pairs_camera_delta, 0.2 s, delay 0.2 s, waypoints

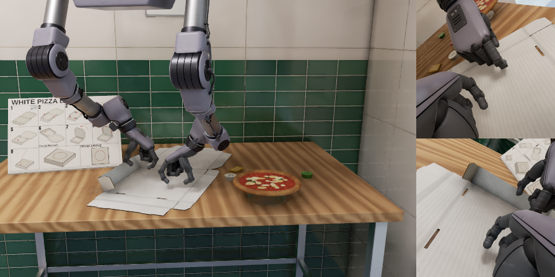R -105 150 1366, 0 99 13, -91 -5 41, 33, tips 15 13 111, 24 78 114, 5 44 74, -11 40 66, -27 37 59. L -240 101 1444, -14 96 24, -99 -14 0, 33, tips 16 -13 112, 24 -79 113, 5 -44 74, -11 -40 66, -27 -37 60. Base. Camera 506, 0 -97 -24

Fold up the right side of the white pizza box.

R: position x=+73 y=+4 z=+24 rotation rx=-5.3 ry=-15.0 rz=+9.2 grip=+1 thumb thumb_x=-1 thumb_y=+0 thumb_z=+0 index index_x=+0 index_y=+1 index_z=-1 middle middle_x=+0 middle_y=+0 middle_z=+0 ring ring_x=+0 ring_y=+0 ring_z=+0 little little_x=+0 little_y=+0 little_z=+0 | L: position x=+0 y=+37 z=+9 rotation rx=+0.1 ry=+0.0 rz=+0.0 grip=+1 thumb thumb_x=+0 thumb_y=+0 thumb_z=-1 index index_x=+0 index_y=-1 index_z=+0 middle middle_x=+0 middle_y=+0 middle_z=+0 ring ring_x=+0 ring_y=+0 ring_z=-1 little little_x=+0 little_y=+0 little_z=+0 | base forward=+0 left=+0 turn_left=+0.0
